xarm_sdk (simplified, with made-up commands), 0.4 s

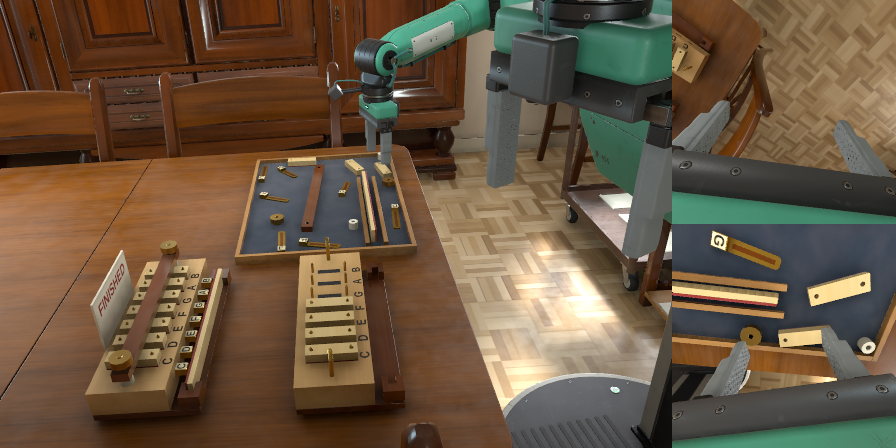R 414 -485 74, 1 1 -100, 15 -99 0, 76. L 483 398 388, 0 0 -100, -33 94 0, 110. Base. Camera 685 733 576, -12 -87 -48, -98 17 -6
right.set_servo_cartesian([413.5, -484.9, 73.7, -179.7, -0.5, 8.6])
right.set_gripper_position(589)
left.set_servo_cartesian([483.0, 398.1, 388.3, -179.8, -0.2, -160.5])
left.set_gripper_position(850)
base.move(0.0, 0.0, 0.0)

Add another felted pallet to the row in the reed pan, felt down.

right.set_servo_cartesian([404.0, -513.0, 62.2, -179.9, -0.3, 4.7])
left.set_servo_cartesian([483.3, 398.3, 388.2, -179.8, -0.2, -160.5])
base.move(0.1, -0.2, 0.0)
